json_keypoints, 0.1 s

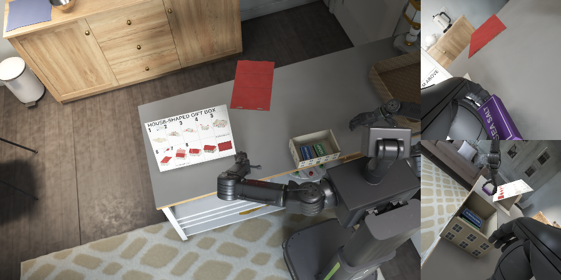R 433 -267 882, 6 20 -98, 27 94 21, 63, tips 12 2 104, 18 77 105, 3 77 105, -11 77 103, -24 78 91. L 503 316 790, 3 -1 -100, -97 22 -3, 65, tips 13 -1 104, 17 -78 105, 3 -79 105, -11 -79 102, -23 -75 92. Base. Camera -323 552 2518, 51 -6 -86, -30 -95 -12
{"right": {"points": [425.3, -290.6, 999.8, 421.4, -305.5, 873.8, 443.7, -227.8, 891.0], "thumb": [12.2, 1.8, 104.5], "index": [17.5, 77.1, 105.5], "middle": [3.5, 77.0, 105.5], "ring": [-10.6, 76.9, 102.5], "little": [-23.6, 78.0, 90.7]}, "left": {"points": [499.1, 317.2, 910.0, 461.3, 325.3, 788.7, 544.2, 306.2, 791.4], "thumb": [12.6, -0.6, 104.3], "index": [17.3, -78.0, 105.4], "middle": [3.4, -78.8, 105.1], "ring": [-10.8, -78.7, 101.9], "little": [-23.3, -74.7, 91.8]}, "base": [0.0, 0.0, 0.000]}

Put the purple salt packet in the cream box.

{"right": {"points": [425.6, -290.9, 999.6, 421.6, -305.7, 873.6, 443.9, -228.0, 891.0], "thumb": [12.3, 2.5, 104.4], "index": [17.6, 77.6, 105.7], "middle": [3.5, 77.2, 105.5], "ring": [-10.6, 77.1, 102.5], "little": [-23.5, 78.3, 90.7]}, "left": {"points": [479.7, 261.7, 945.4, 461.6, 268.7, 821.8, 524.4, 238.1, 831.0], "thumb": [12.7, -13.8, 104.4], "index": [17.2, -69.9, 106.1], "middle": [3.4, -75.5, 105.1], "ring": [-10.7, -76.4, 102.0], "little": [-23.3, -74.6, 91.9]}, "base": [0.0, -0.1, 0.000]}
